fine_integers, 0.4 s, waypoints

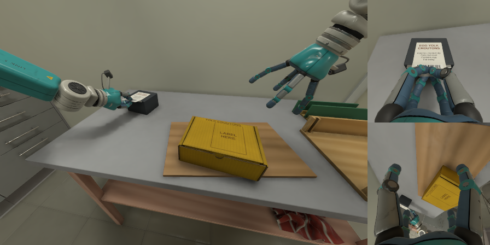R 554 -124 182, 13 40 -91, -94 33 1, 126, tips 0 -73 123, 73 0 123, 0 73 123, -73 0 123. L 571 411 83, 89 -8 -44, 24 -74 63, 0, tips 0 6 123, 8 0 123, 0 -7 123, -7 0 124. Base. Head 17 35. Camera 160 26 321, 78 24 -58, 30 -96 0
55380,-12424,18188,-16000,22618,3566,12610,0,-7301,12304,7255,0,12308,0,7282,12324,-7275,0,12314,57145,41092,8310,22077,7906,13206,17,0,611,12327,777,0,12332,0,-745,12296,-682,0,12385,0,0,0,3000,6191

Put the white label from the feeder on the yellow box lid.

55389,-12411,18187,-16000,22620,3566,12610,0,-7387,12274,7264,0,12302,0,7273,12330,-7309,0,12325,56489,41172,9196,22101,7923,13174,0,0,-583,11638,-923,0,11232,0,955,11296,1218,0,11185,7,0,0,2994,6191
